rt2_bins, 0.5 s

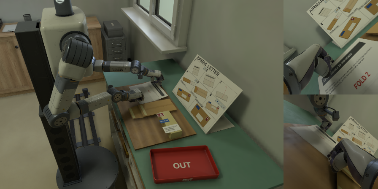R 396 -4 23, 43 13 -89, 86 24 45, 0, tips 21 44 80, 17 49 125, 6 44 75, -10 40 66, -22 39 60. L 596 119 27, 40 -12 -91, -87 25 -42, 0, tips 21 -44 80, 18 -45 124, 6 -43 75, -10 -40 66, -22 -39 59. Base. Camera 57 -1005 854, 27 76 -60, 95 -32 2

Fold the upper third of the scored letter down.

0 128 128 128 128 128 128 255 128 128 128 128 128 128 128 128 128 128 128 128 128 128 128 113 128 147 129 128 128 255 128 128 128 127 126 129 128 128 128 128 128 128 128 128 128 128 128 128
